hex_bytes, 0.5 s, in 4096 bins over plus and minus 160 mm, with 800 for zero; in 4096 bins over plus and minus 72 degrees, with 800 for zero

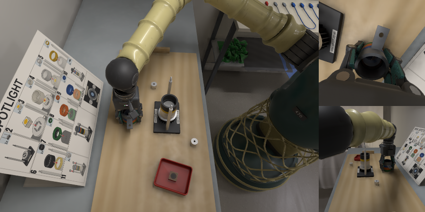R -81 618 330, 0 100 -1, -99 0 -11, 55. Camera 655, 4 85 52, 100 -5 0

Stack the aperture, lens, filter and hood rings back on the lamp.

81A6EC3A280280483FA06
